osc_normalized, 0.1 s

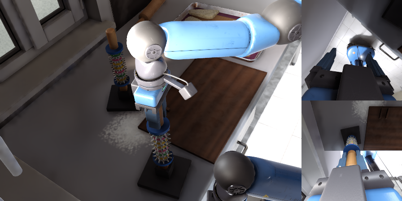R 656 102 268, 0 0 -100, -26 -97 0, 28. L 488 257 82, 0 0 -100, 0 -100 0, 94. Base. Camera 550 561 818, 17 -67 -72, -98 -14 -10

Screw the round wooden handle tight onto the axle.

[0.000, 0.000, 0.000, 0.001, 0.002, -0.333, 0.99, 0.000, 0.000, 0.000, 0.000, 0.000, 0.000, -1.00, 0.000, 0.000, 0.000]
